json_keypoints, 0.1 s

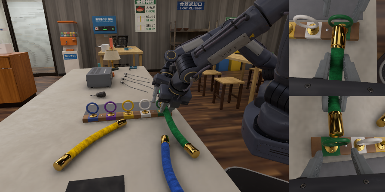R 509 240 51, -6 61 -79, 73 57 38, 54. L 446 321 57, 46 -32 -83, -76 -62 -18, 23. Camera 184 909 341, 49 -80 -33, -86 -52 -2
{"right": {"points": [516.0, 167.7, 145.9, 481.9, 219.3, 36.6, 536.2, 261.5, 64.9]}, "left": {"points": [391.2, 359.2, 157.1, 429.4, 307.7, 53.4, 462.4, 334.4, 61.3]}}

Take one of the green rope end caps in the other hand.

{"right": {"points": [516.1, 167.3, 147.0, 482.0, 219.0, 37.7, 536.3, 261.2, 66.0]}, "left": {"points": [395.6, 355.9, 160.0, 440.2, 312.9, 56.7, 455.7, 324.9, 60.4]}}
